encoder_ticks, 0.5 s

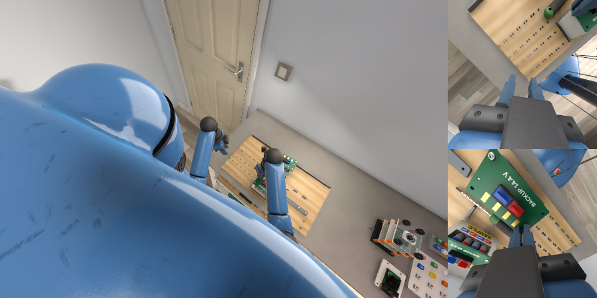R joints -40 13 89 0 -103 164, 415 64 95, 0 0 -100, -83 56 0, 7. L joints 28 -9 124 20 -110 -72, 377 293 155, 20 -26 -95, -78 -62 0, 30. Torso joints 766. Base. Camera 79 43 874, 36 32 -88, 66 -75 0
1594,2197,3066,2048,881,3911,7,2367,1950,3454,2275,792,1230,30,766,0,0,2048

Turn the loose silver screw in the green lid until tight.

1594,2198,3067,2048,881,3798,22,2367,1950,3454,2275,793,1230,30,766,0,0,2048
